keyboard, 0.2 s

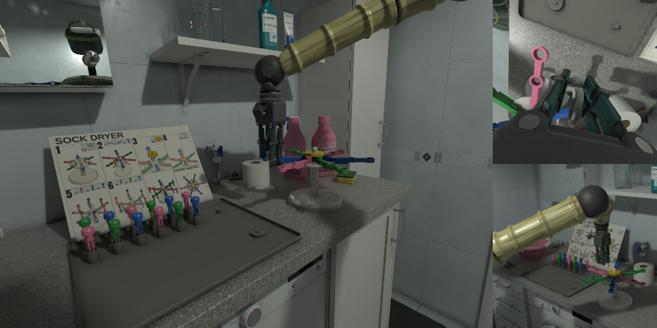R 68 127 723, -1 100 1, -64 -2 77, 27. Base. Camera 307, -1 22 98, 100 5 0

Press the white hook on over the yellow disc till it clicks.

> d43 r20 w8 x27
